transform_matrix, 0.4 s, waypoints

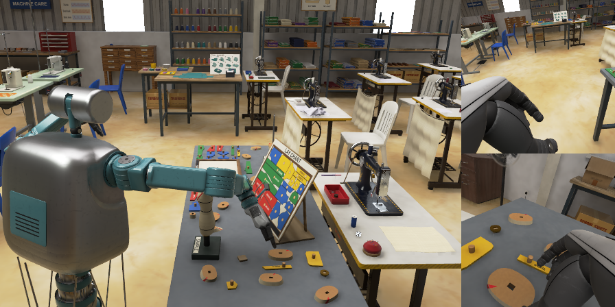R 379 -621 70, 24 -36 -90, -81 -58 1, 47, tips 15 4 124, 15 89 126, 6 44 75. L 538 371 283, 45 -35 -82, -65 -76 -3, 18, tips 15 -24 124, 15 -70 125, 7 -43 74. Base. Camera -835 -1121 854, 83 46 -33, 49 -87 1
right matrix: 0.528 -0.814 0.242 0.379 -0.730 -0.580 -0.362 -0.621 0.435 0.015 -0.900 0.070; gripper: 0.047; thumb: 0.015 0.004 0.124; index: 0.015 0.089 0.126; middle: 0.006 0.044 0.075
left matrix: 0.617 -0.645 0.451 0.538 -0.546 -0.763 -0.345 0.371 0.567 -0.033 -0.823 0.283; gripper: 0.018; thumb: 0.015 -0.024 0.124; index: 0.015 -0.070 0.125; middle: 0.007 -0.043 0.074
base: 0.000 0.000 0.000

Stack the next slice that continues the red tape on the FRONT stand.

right matrix: 0.541 -0.794 0.278 0.376 -0.698 -0.608 -0.378 -0.637 0.469 0.010 -0.883 0.057; middle: 0.006 0.044 0.074
left matrix: 0.617 -0.645 0.451 0.538 -0.546 -0.764 -0.344 0.371 0.567 -0.034 -0.823 0.283; middle: 0.007 -0.044 0.074
